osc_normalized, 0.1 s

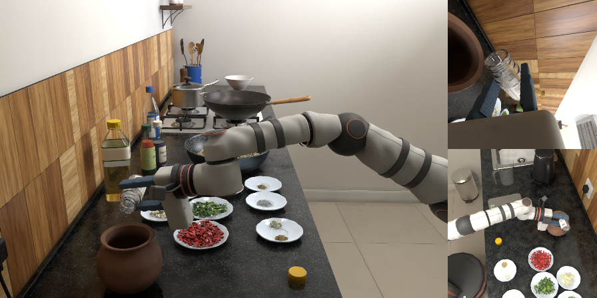R 542 -654 195, 52 -83 -21, 22 -11 97, 42. Camera 933 41 550, -65 -68 -33, -72 69 0

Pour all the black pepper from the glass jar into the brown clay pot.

[-0.035, -0.003, -0.005, 0.105, -0.173, -0.057, 0.29]
